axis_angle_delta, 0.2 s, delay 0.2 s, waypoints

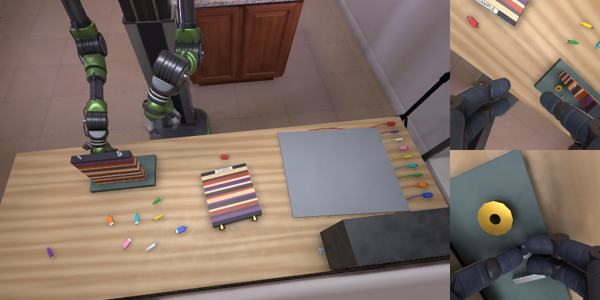R 554 -192 885, 6 -1 -100, -97 21 -6, 2, tips 0 -11 130, 12 8 131, -12 8 131. L 595 125 1208, 0 0 -100, 61 -79 0, 31, tips 0 25 145, 12 -24 147, -12 -23 146. Base. Camera 1074 296 1923, -47 3 -88, 7 100 0

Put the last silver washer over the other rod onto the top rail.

right position: -0.3 0.0 0.9; rotation: 0.09 0.62 0.78 1.1; gripper: 0.0; thumb: 0.0 0.3 -0.2; index: 0.0 -0.2 -0.1; middle: 0.0 -0.2 -0.1
left position: 0.0 0.0 0.0; rotation: 0.50 0.35 -0.79 0.3; gripper: 3.1; thumb: 0.0 0.0 0.0; index: 0.0 0.0 0.0; middle: 0.0 -0.1 0.0
base: 0.0 0.0 0.0
